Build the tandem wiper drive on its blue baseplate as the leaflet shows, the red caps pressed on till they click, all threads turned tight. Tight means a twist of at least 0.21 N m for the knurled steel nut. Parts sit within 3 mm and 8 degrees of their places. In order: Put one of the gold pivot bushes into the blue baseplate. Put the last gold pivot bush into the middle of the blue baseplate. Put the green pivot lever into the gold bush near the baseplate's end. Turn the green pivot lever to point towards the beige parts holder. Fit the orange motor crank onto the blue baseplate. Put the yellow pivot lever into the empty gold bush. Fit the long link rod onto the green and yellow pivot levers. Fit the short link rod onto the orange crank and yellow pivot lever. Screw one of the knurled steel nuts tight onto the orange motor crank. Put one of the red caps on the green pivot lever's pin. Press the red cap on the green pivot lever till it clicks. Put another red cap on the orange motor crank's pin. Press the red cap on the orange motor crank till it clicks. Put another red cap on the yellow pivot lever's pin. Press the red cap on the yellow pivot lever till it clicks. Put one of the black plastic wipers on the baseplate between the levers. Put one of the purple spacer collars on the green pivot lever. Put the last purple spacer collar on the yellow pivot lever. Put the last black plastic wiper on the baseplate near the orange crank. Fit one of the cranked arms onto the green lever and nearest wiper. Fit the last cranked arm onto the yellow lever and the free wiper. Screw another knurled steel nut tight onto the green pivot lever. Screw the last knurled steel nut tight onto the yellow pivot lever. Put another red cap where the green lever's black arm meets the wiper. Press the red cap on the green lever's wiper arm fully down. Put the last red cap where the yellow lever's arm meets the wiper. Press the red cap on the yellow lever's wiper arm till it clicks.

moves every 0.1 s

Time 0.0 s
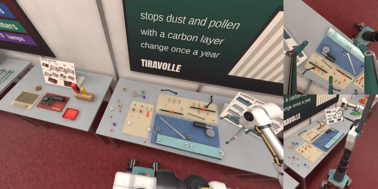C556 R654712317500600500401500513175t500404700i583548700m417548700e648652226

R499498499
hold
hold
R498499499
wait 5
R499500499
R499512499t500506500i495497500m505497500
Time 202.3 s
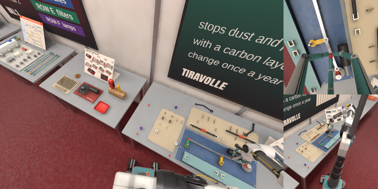C556 R684774282500600500596500527012t500488699i511506699m490506699e646637225

R560501462500517500500
R547500470500514500500
R533500478499510500500
R517499487499506499500
hold
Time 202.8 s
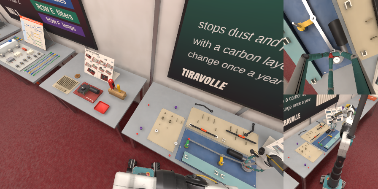C556 R700775272499600500599501510012t500488699i511506699m490506699e646641225

R500498497
hold
hold
hold
Rt500506498i491496497m507496498
hold
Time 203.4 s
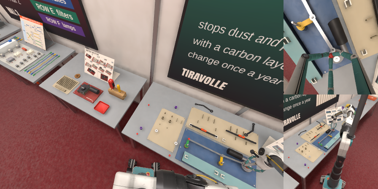C556 R701775272500600500600500510012t500488699i511506699m490506699e647641225

R498498500
hold
hold
R498499501
R498500503499500499500
R498502505
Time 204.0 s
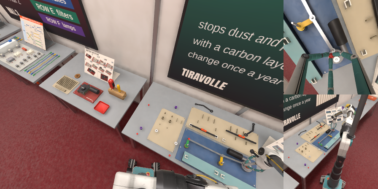C556 R701775272500600500600500510012t500488699i510507699m489506699e647641225

R498502505498500498500
R498503505498500498500
R498502506498500498500
R498503506498500498500
R499503505498500498500
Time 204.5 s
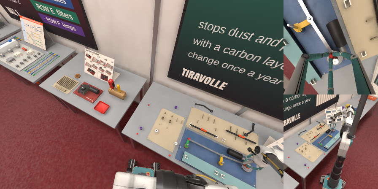C556 R701776275502600497599498510012t500488699i510507699m489506699e647644226

R498504503
R498505502
R498505500
R499505500
R499504499
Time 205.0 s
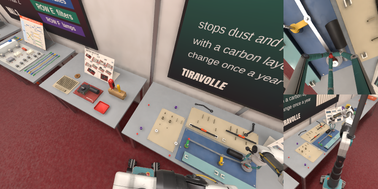C556 R701779276503600495599497510012t500488699i510507699m489506699e648646227

hold
Rt500505498i492495497m509496497
hold
hold
Rt500503499i494496498m507497498
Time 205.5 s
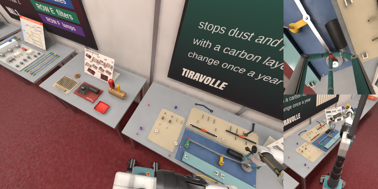C556 R701780275503600495599497510012t500488698i510507699m489506699e648647227

Rt500501500i498499499m502499499
Rt500499500i501500500m499500500
Rt500499500i501501500m499501500
Rt500498500i502501500m499501500
Rt500498500i502501500m498501500
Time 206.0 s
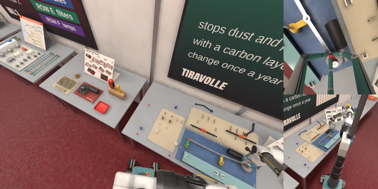C556 R701780276503600495599497510016t500486699i512508699m487507700e648647227

Rt500495500i505503500m495503500
Rt500495500
Rt500496501i504502500
Ri502500500
R498497499
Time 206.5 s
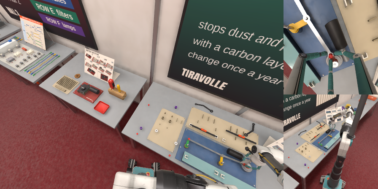C556 R701780276503600495599497510028t500480700i517510699m482510700e648647227

R498490500
R496484502t500499500
R493484506503500502500
R490491510505500503500
R491499509505500503500
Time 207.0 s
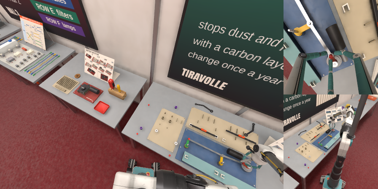C556 R699776278501600499600499510028t500479700i518510699m482510700e647644226

R494505506
R496508502
R498508500
R498508499
Rm500501501
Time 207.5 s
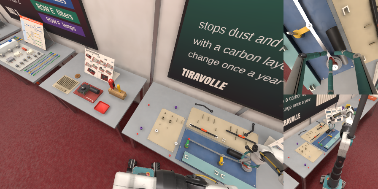C556 R699778279501600500600499510028t500479700i518510699m483509698e648646227

hold
R497503500m499502502
R497496500m498503503
R497490500
R498489500
hold
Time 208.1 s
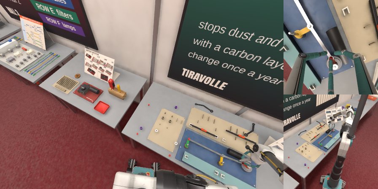C556 R698776279500600500600500510029t500479700i518510699m481512701e647644226

Rm501499499
hold
hold
R498493499
R498487499
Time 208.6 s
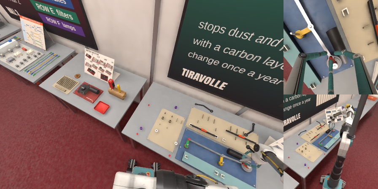C556 R698775279500600500600500510028t500479700i518510699m482511700e647643226

R498484499
R499485499
R499489499
hold
hold
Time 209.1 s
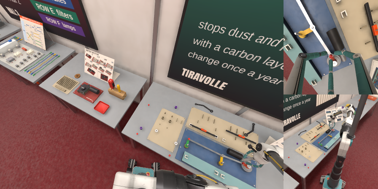C556 R698771279500600500600500510028t500479700i518510699m482511700e647640225

hold
hold
B501504500
B504516500
R497498500 B508532500
B511544499
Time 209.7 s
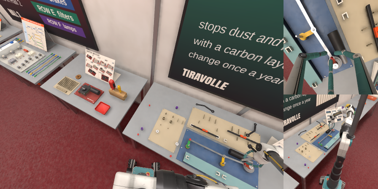C556 R694772280499600501600501510028t500479700i518510699m482511700e640639226

B512548499
B511543499
B508530500
R505504498500500501500 B503512500
hold
